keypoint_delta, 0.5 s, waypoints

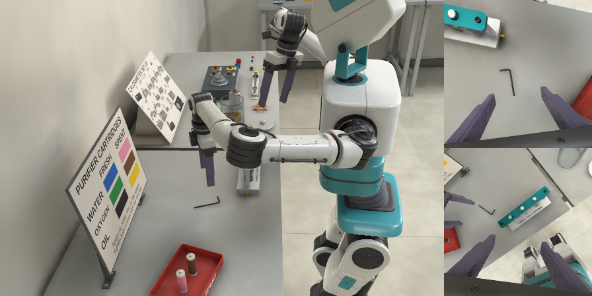R 128 662 1269, -24 97 -6, 75 22 62, 90. L -99 839 1127, -1 100 1, 24 1 -97, 90. Base. Camera 995, -3 55 83, 100 6 0

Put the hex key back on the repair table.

R500500500 L502492499503500499503502499 B500500500
